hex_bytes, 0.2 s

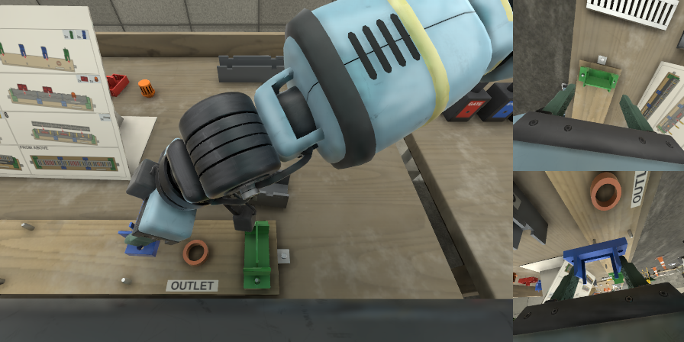R -161 308 136, -67 74 4, -6 0 -100, 69. L -601 279 101, 0 100 -1, 0 1 100, 82. Base. Head 0 56. Camera 414, 0 83 56, 100 0 0

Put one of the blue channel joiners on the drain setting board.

83C9428327C07FE7AA711800800800800800800412800800800800800
